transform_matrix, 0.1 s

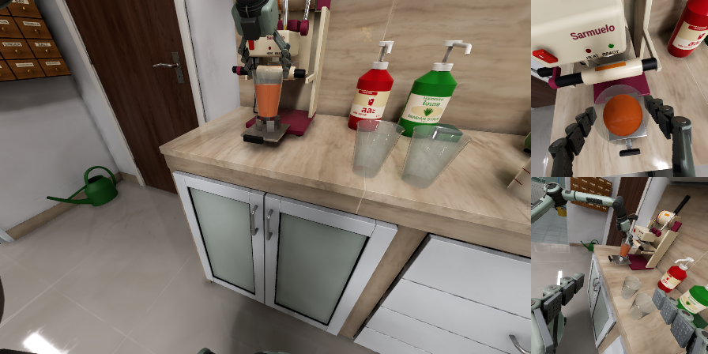R 413 -195 1157, 46 80 -38, 88 -46 10, 116. L 705 245 1045, 59 2 -81, 3 -100 0, 88. Camera 150 33 1100, 77 30 -56, 37 -93 0
right matrix: 0.096 0.881 0.463 0.413 0.375 -0.463 0.803 -0.195 0.922 0.097 -0.375 1.157; gripper: 0.116
left matrix: 0.806 0.031 0.591 0.705 0.024 -1.000 0.021 0.245 0.592 -0.003 -0.806 1.045; gripper: 0.088

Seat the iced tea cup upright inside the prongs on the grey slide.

left matrix: 0.798 0.034 0.602 0.716 0.028 -0.999 0.019 0.249 0.602 0.002 -0.798 1.040; gripper: 0.087
